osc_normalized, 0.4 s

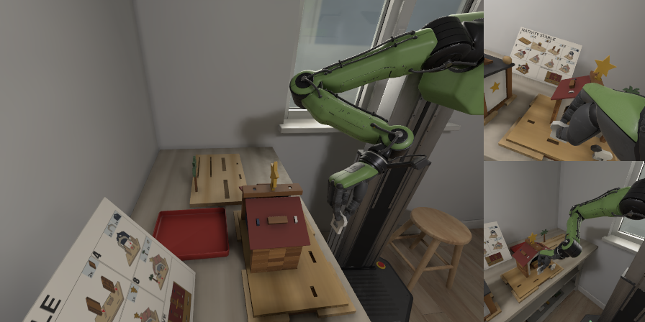R 297 -434 162, 33 -12 -94, 2 -99 13, 0, tips 15 38 124, 16 57 126, 7 44 67, -10 42 59. Base. Camera 680 -712 536, -87 6 -50, 5 100 4

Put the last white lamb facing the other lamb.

[0.040, -0.225, -0.401, 0.056, 0.097, 0.001, 1.00, 0.000, 0.000, 0.000, 0.000, 0.000, 0.000, 0.000, 0.000, 0.000, 0.000, 0.000, 0.000, 0.000, 0.000, 0.000]
